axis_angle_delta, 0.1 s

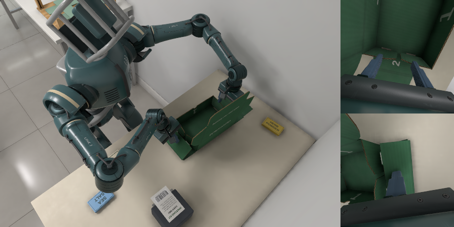R 401 -15 50, 37 21 -90, -30 -89 -33, 0. L 530 254 83, 0 -7 -100, -91 40 -3, 68. Base. Camera 612 -521 1046, -25 51 -82, 88 47 3

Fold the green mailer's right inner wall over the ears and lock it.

right position: 0.4 0.6 -1.2; rotation: 0.85 0.46 0.25 0.2
left position: -0.1 0.2 -1.6; rotation: 0.44 0.90 0.05 1.1; gripper: 6.9
base: 0.0 0.0 0.0
